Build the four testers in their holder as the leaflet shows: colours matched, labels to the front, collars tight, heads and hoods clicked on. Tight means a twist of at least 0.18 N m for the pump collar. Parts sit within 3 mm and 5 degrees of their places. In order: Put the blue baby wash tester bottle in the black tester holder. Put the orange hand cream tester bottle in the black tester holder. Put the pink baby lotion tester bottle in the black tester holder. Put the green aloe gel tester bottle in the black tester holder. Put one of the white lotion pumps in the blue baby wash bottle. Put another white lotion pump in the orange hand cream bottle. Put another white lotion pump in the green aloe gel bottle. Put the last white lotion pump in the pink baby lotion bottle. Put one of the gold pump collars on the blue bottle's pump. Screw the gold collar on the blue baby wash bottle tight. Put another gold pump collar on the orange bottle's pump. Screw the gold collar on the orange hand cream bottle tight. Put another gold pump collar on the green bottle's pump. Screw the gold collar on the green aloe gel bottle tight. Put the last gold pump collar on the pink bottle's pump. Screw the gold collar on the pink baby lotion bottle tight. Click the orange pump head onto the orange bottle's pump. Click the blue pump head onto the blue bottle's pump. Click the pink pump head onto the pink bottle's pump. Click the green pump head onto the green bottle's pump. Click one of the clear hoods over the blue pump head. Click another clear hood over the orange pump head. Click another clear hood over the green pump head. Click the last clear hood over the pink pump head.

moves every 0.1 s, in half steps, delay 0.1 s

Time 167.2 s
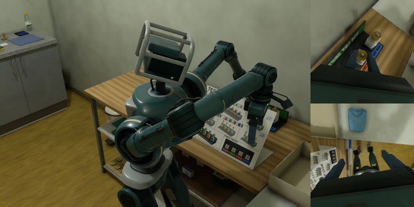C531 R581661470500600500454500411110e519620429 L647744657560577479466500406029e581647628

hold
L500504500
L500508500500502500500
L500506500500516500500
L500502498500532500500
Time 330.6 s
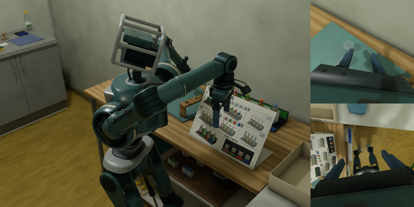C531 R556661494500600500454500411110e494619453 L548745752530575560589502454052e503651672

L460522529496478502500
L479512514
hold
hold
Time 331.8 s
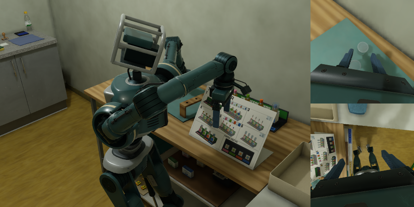C531 R556661494500600500454500411110e494619453 L541749757521576561594502466052e518653672

hold
hold
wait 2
Le504498498
Le522498496
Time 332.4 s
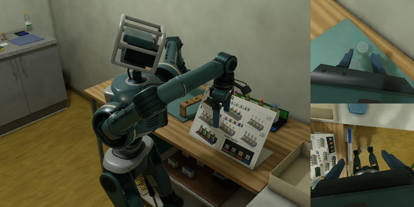C531 R556661494500600500454500411110e494619453 L541749757520576561594502467052e518653672

Le535500495
L500500500e541502493
Le541502491
Le541506491
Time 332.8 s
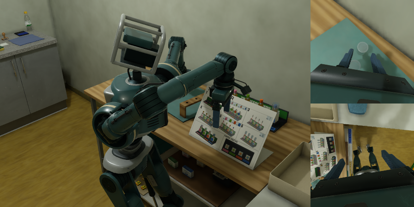C531 R556661494500600500454500411110e494619453 L541749757520577561594502467052e524653671

Le537508491
Le535510491
L500500500502500500500e533510491
Le531512492
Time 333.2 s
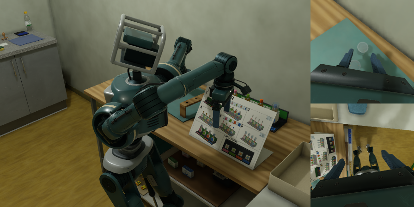C531 R556662494500600500454500411110e494619453 L541749757520577561594502467052e533654669

Le529512492
Le525512492
Le521512494
Le519510493
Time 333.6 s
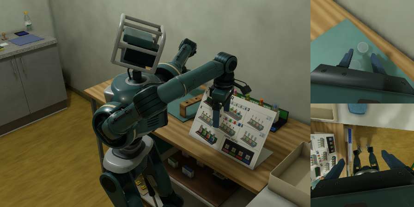C531 R556661494500600500454500411110e494619453 L541749757520576562594502467052e539657667

Le519512493
hold
L502500500e512508495
Le519512493
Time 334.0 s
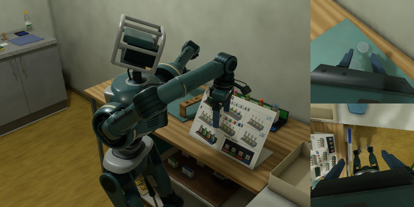C531 R556662494500600500454500411110e494620453 L540749757520576562594502467052e542659666

hold
L502506504e510518497
L509528519e500542504
L509544533
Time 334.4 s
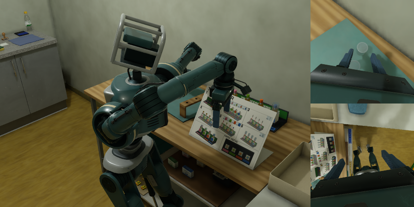C531 R556662494500600500454500411110e494619453 L541749757520576562594502467052e545662665

L509542533
L506528523
L505514512
L503508508
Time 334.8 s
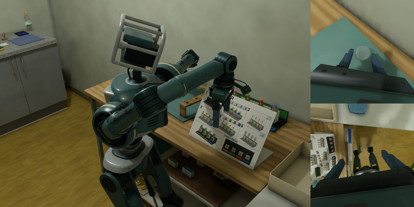C531 R556661495500600500454500411110e494619453 L543757763520576561594502467052e541673667

hold
hold
L502500500
L502500500500500500460
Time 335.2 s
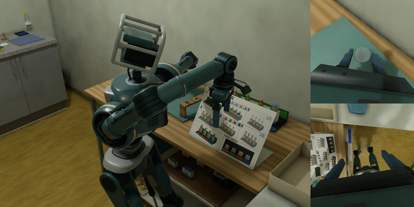C531 R556661494500600500454500411110e494619453 L543758764520576562594502467052e540675668

L500500500500500500460
L500500500500500500460
L500500500500500500460
L500500500500500500490
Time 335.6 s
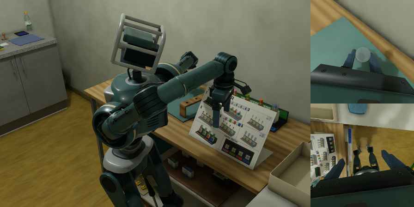C531 R556661494500600500454500411110e494619453 L543758764520576562594502467037e540675668

L500500500500500500490
L500500500500500500490
L500500500500500500490
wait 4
L500480500
L500460498
L509440493500506500500
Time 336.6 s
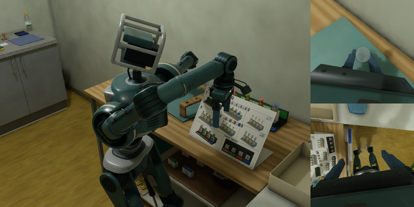C531 R556661494500600500454500411110e494619453 L543757764520576562594502467036e541674668

L518430481500512500500
L541424459500518500500
L565426437500522502500
L583438420498526500500
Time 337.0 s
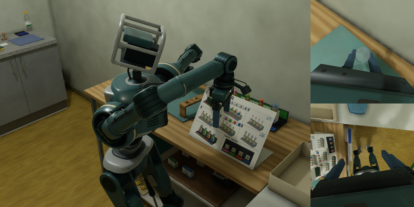C531 R556661495500600500454500411110e494619453 L548742760525576560591502459036e547661664

L591452413498530500500
L596466409498534500500
L598474404498536500500
L600478402500536500500
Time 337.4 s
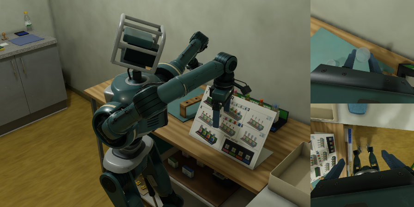C531 R556661494500600500454500411110e494619453 L566731741537576553581502441036e553642654

L600480404500538500500
L598480404498540500500
L596480403498538500500
L596480403500538500500e513472459
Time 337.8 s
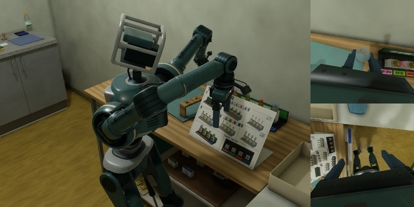C531 R556661494500600500454500411110e494619453 L587726720550576541561502421036e555631644

L598480402500540500500e515478459
L596480401498538500500e513480461
L594478401498538500500e515484463
L594480403500536500500
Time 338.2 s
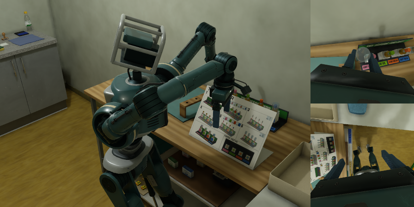C531 R556661494500600500454500411110e494619453 L608722698559577525536502407036e558625635

L594482403500534500500e501488484
L592486403498532500500e487492507
L594488405498530500500e493500507
L590498411500526500500e510514503
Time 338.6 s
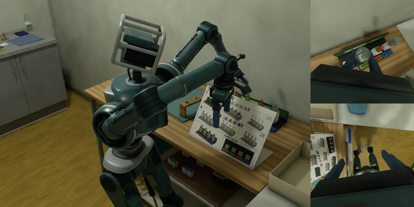C531 R556661494500600500454500411110e494619453 L626719679563577510514502401036e559623632

L579512418500522498500e527524492
L557528440500518498500e530532496
L535542465500512500500
L515548485500506500500
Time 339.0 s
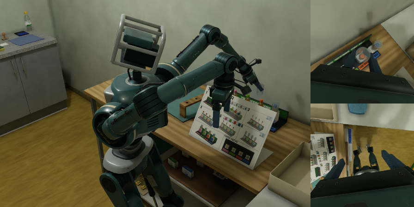C531 R556661494500600500454500411110e494619453 L645721659564577497494502400036e563628630

L502546496
L500542500
L500536500
L500522500
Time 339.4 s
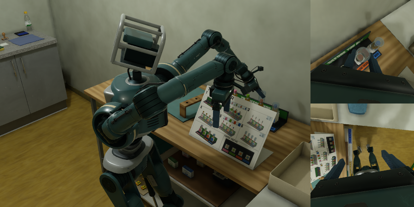C531 R556661494500600500454500411110e494619453 L647731657564577496491502400036e565635635

hold
L498500500
hold
hold
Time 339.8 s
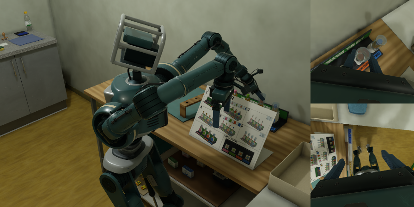C531 R556661494500600500454500411110e494619453 L647734657564577496491502400037e565637637

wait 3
L500502502
L500506502
L500510500498500498500
L500510500
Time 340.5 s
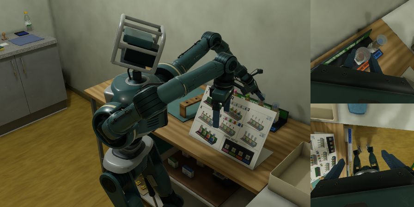C531 R556661494500600500454500411110e494619453 L647734657564577496491502400038e565637637

L500506500500500500500
L500502500
hold
hold
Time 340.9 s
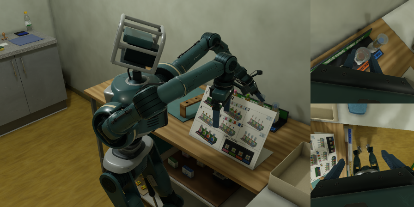C531 R556661494500600500454500411110e494619453 L647736657564576495491501400038e565638639

L500512500
L500522500
L500524500
L500518500
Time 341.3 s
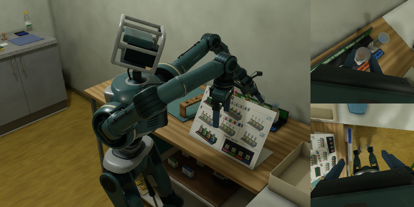C531 R556661494500600500454500411110e494619453 L647738657564576495491501400038e565640640

L500514500
L500512500
L500516500
L500518500
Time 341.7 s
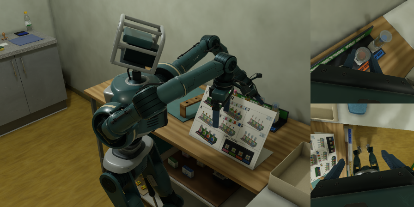C531 R556661494500600500454500411110e494619453 L647741657565576496491502400038e565642642

L500518502
L498516502
L498508502
L500500502
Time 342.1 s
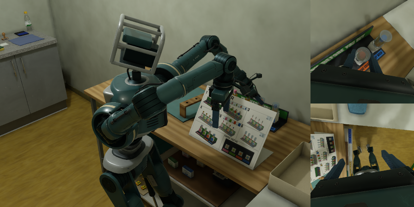C531 R556661494500600500454500411110e494619453 L647741657565576496491502400038e565643642

L500494500
L498490500
hold
hold
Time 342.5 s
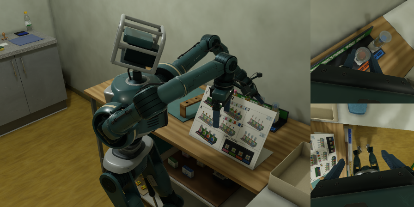C531 R556661494500600500454500411110e494619453 L647740657565576496491502400038e565641641

L500500500
hold
hold
L500504500
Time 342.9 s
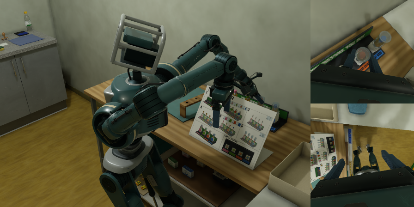C531 R556661494500600500454500411110e494619453 L647740657564576495491501400038e565641641

L500508500500500500511
L500508500
hold
hold
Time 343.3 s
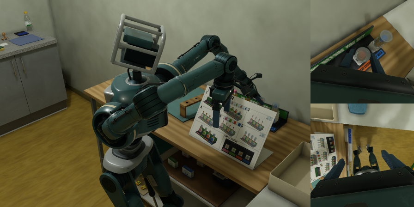C531 R556661494500600500454500411110e494619453 L647741657564576495491501400049e565642641

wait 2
L500486500
L500472500
L500460500
L496454502500498500504
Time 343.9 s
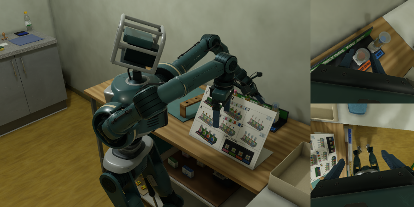C531 R556661494500600500454500411110e494619453 L647738658565576495491501400049e565640640

L479452514500494500500
L457454533500488500500
L427470554500480500500e446458524
L404488572500474500500
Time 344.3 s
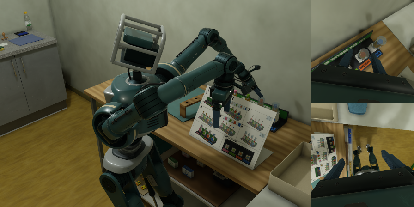C531 R556661494500600500454500411110e494619453 L642728661565576499496501400053e561631638

L395506578500470500500e421482558
L396516574500468502500e443486537
L393522576500466502500e480486502
L393522580500462502500e505488484
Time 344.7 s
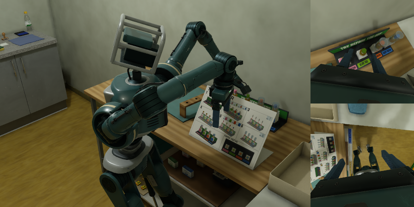C531 R556661495500600500454500411110e494619453 L624727675564576510515501401053e546625648

L391522583502458502500e513496485
L389522583500458500500e512504495
L387522583500458500500e508512505
L387522581500456500500e503516512
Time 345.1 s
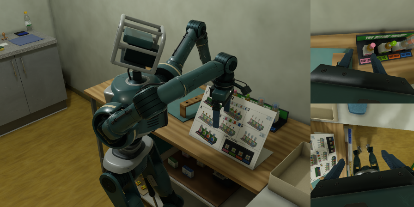C531 R556661494500600500454500411110e494619453 L597732695557577530546501411053e547624646

L387522581500456500500
L387520583500458500500
L387522581500460502500
L385524579500460502500
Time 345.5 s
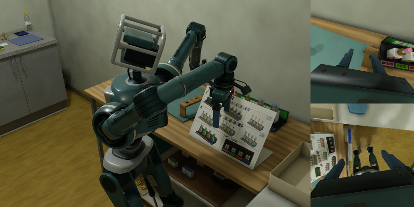C531 R556661494500600500454500411110e494619453 L572736713544576547572501430053e546629650

L385524579502462500500
L389524577502466500500
L398528570500470500500
L409530561500476500500e481552535
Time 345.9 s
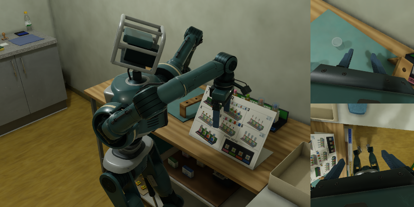C531 R556661494500600500454500411110e494619453 L548741731529576557588501453053e544638658

L430532546500482502500
L455530530500488502500
L477518516
L494506505500498500500
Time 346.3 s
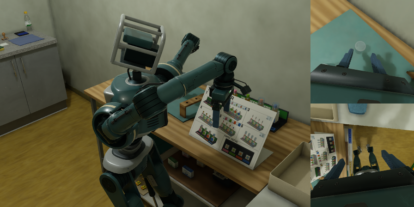C531 R556661494500600500454500411110e494619453 L532748742521577561594502466053e542649664

hold
hold
hold
L502508506
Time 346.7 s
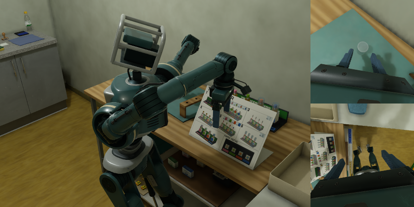C531 R556661494500600500454500411110e494619453 L532749742520577561594502467053e542650664

L503516514
L506530523
L510536529
L510534527
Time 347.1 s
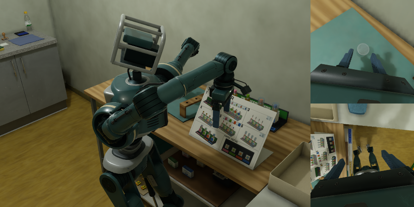C531 R556661494500600500454500411110e494619453 L533753746520577561594502467053e542654665

L507524519
L503516512
L503510508
hold
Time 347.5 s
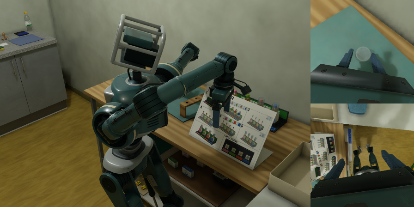C531 R556661494500600500454500411110e494619453 L534758750520577561594502467053e542662667

hold
L500500500500500500460
L500500500500500500460
L500500500500500500460
